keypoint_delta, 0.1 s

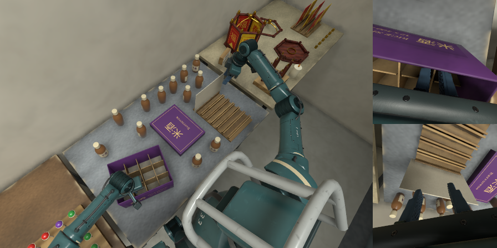R 233 782 688, -24 97 5, -21 0 -98, 48. L -197 924 150, 0 100 0, -91 0 -41, 16. Base. Camera 1008, 4 88 47, 100 -4 0

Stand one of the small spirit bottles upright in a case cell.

R500500500 L500477500500500500500500500 B500500500
